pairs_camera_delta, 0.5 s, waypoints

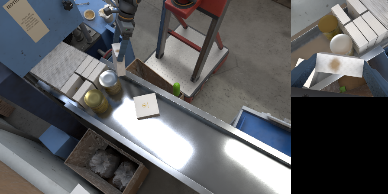R -130 -211 1084, -27 71 65, -30 -71 64, 101. Camera 1969, -11 -38 -92

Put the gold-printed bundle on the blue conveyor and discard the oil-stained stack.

position x=+89 y=-1 z=+76 rotation rx=+2.6 ry=-18.3 rz=-19.9 grip=-9
